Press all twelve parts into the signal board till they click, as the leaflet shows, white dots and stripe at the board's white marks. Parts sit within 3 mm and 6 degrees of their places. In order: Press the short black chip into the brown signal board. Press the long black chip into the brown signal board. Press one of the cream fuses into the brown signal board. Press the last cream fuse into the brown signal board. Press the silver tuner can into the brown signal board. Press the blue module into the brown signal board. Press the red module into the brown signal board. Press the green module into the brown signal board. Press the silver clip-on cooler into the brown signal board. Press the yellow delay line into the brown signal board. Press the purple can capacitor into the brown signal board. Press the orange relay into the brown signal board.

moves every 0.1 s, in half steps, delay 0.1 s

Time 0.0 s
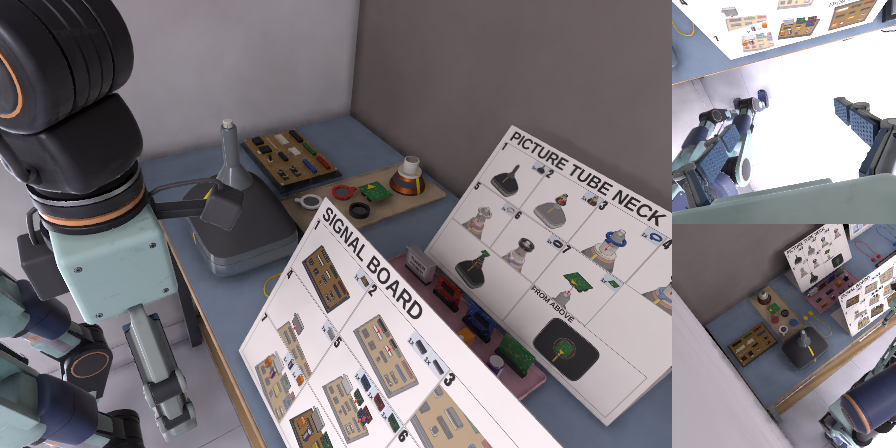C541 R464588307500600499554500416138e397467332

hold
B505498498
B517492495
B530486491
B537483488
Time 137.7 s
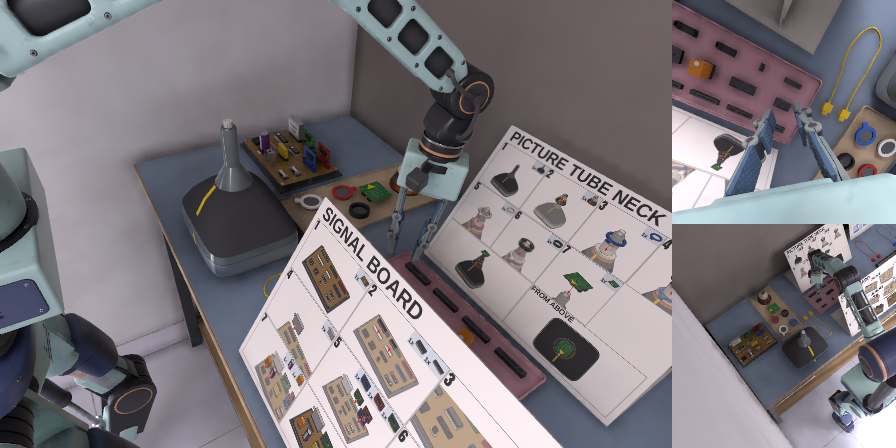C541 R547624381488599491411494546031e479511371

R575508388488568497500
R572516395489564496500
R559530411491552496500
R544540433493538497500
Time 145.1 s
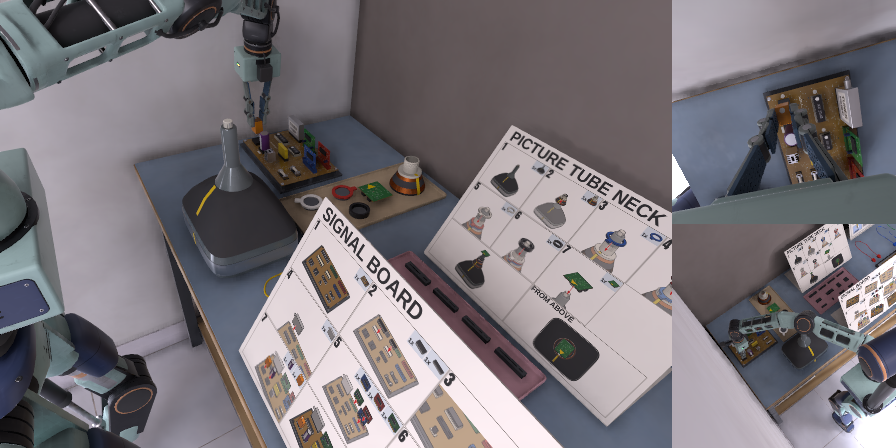C541 R459632513493599512585500552020e448539421

hold
hold
hold
R500500500
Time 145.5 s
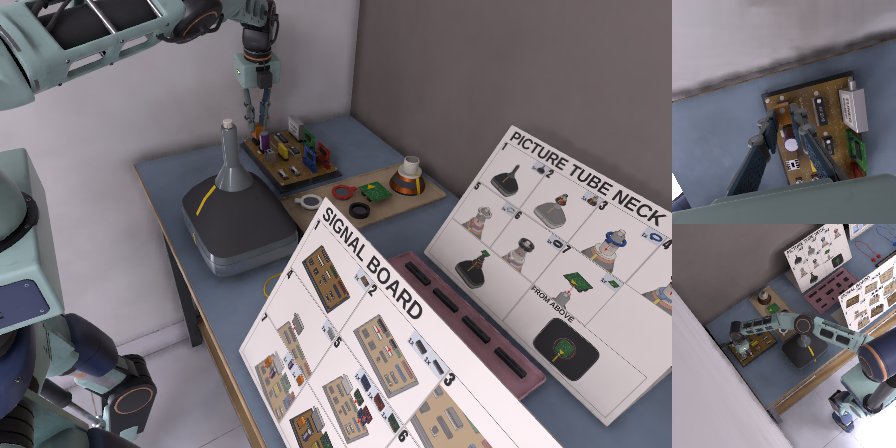C541 R459633513493599512585499552020e448539421

hold
R500504500
R500506500497498501500
R500508500
R500508500500500500500
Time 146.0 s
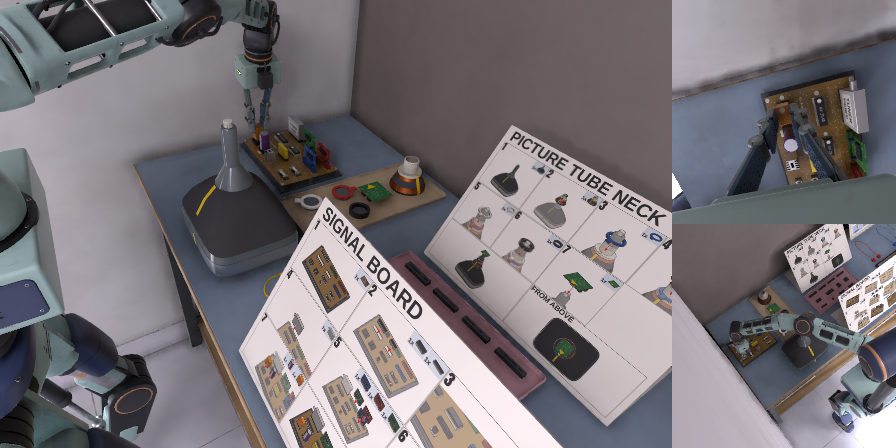C541 R458634513493599511585500553020e447541422

R501508498
R501510498
R502512501
R502514501
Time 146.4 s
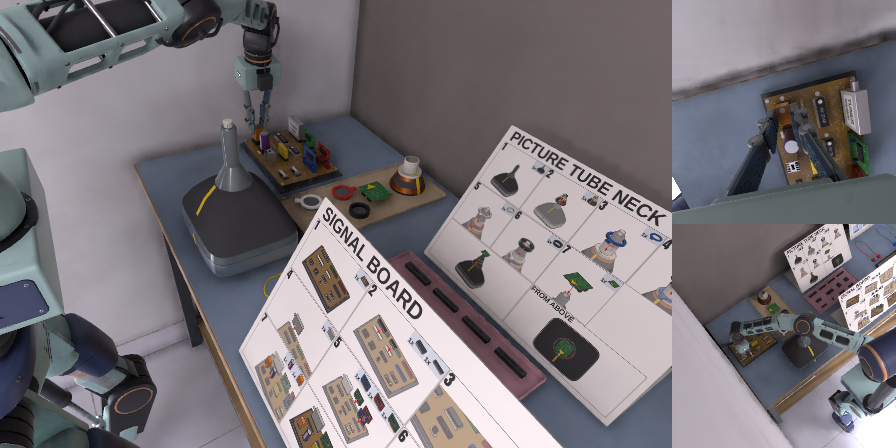C541 R458635513493599512585500553020e447541422

R501516498
R501518498
hold
R502514501
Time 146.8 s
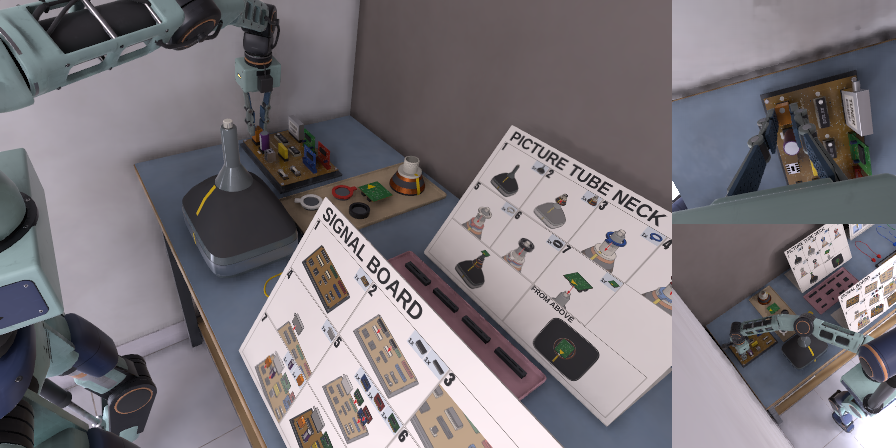C541 R458636513493599512585500553020e447542422

hold
hold
R500506500
R500500500
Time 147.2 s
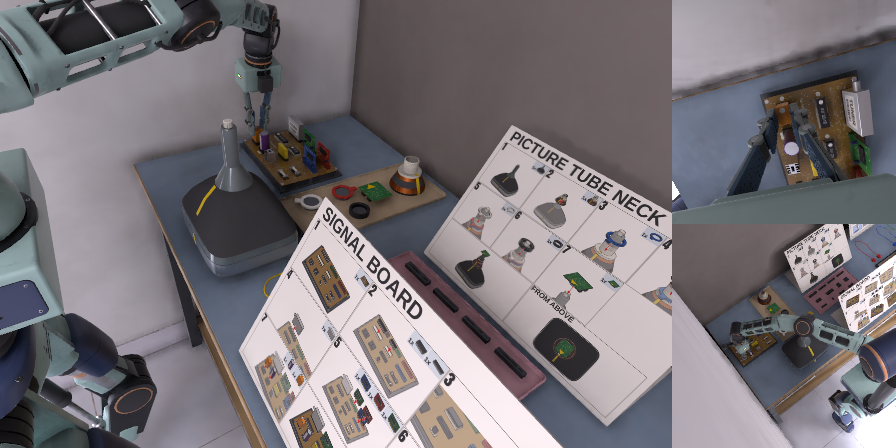C541 R458636513493599512585500553020e447542422

R503498499
hold
hold
R500498500498500499514
R500498500498500499507
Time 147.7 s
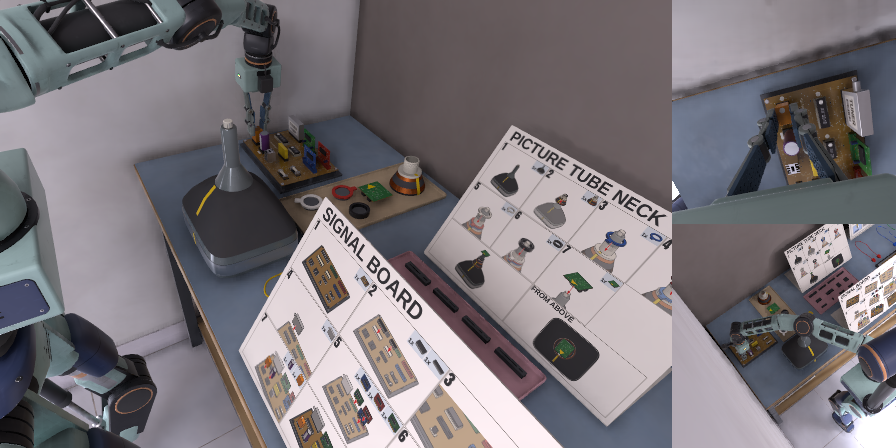C541 R458636513493599512585500553020e447542422

hold
hold
R498494499
R500480500
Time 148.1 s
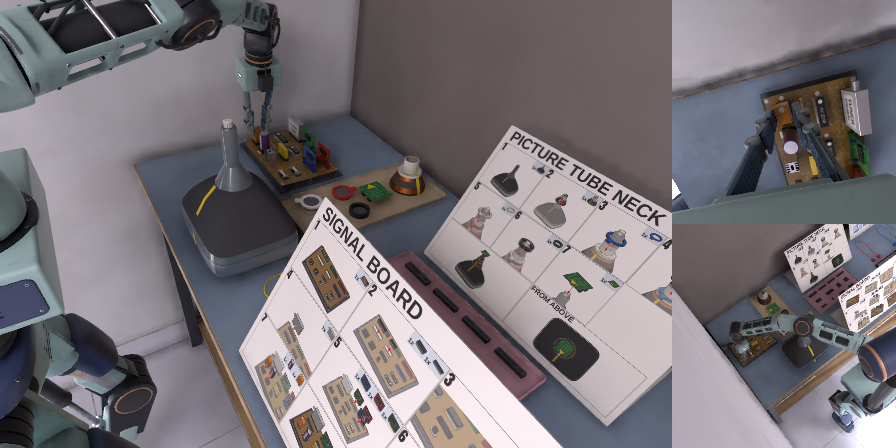C541 R459636513493599511585500553027e447542422

R500450500
R500414500
R500390500
R501382498e501442486
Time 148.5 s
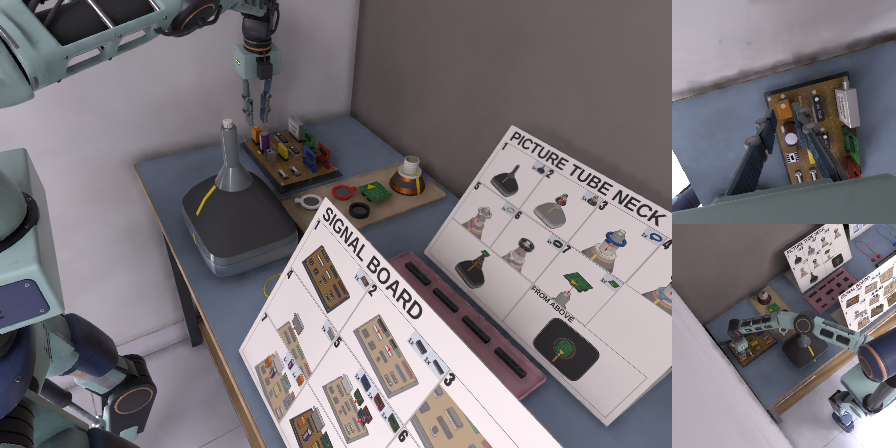C541 R459622513493599511585500553027e447531420

R498402499500500500540
R500436500
R498468499
R500490500
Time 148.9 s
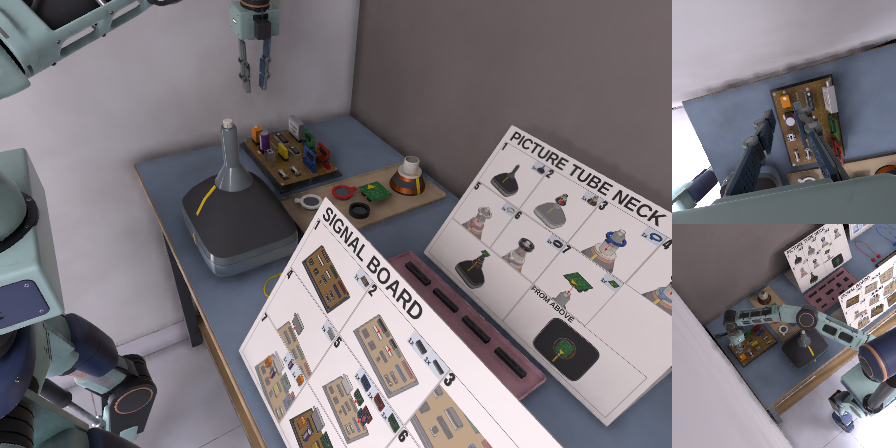C541 R458604513493599512585500552049e447524419

hold
hold
hold
hold
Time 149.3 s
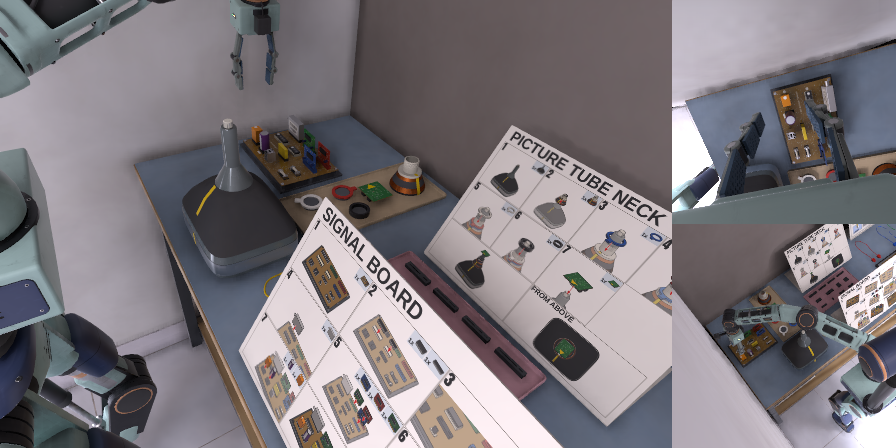C541 R459603513493599512585500552067e447524419

hold
hold
hold
hold
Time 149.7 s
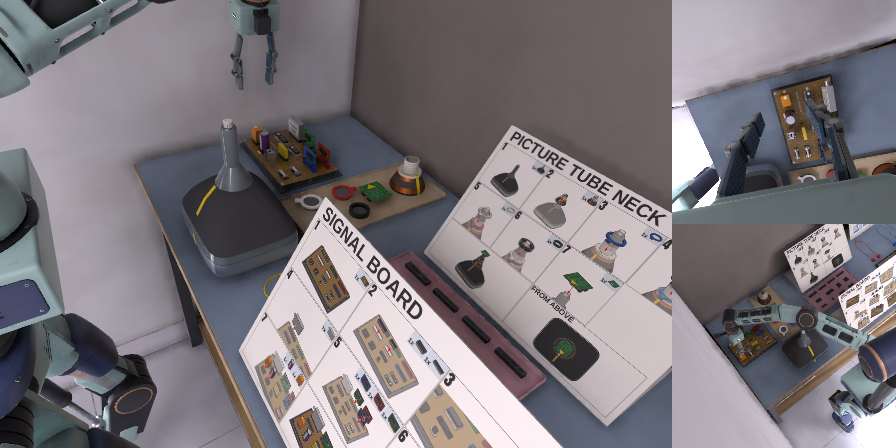C541 R459603513493599511585500552067e447524419

hold
hold
hold
hold
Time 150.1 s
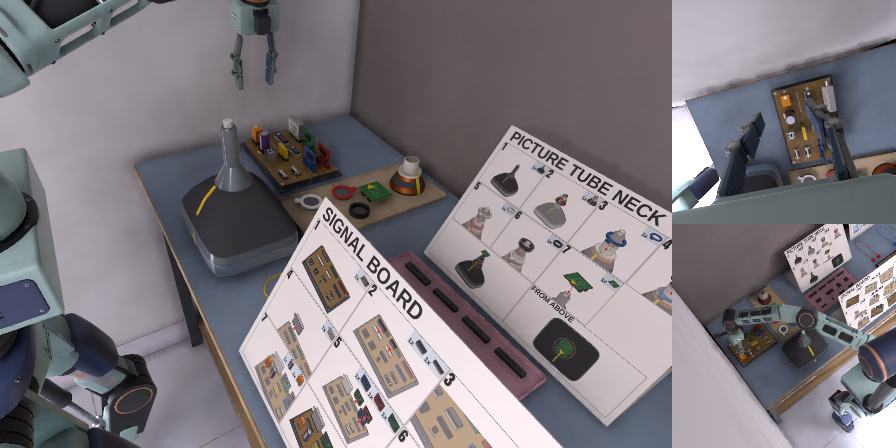C541 R459603513493599511585500552067e447524419

done
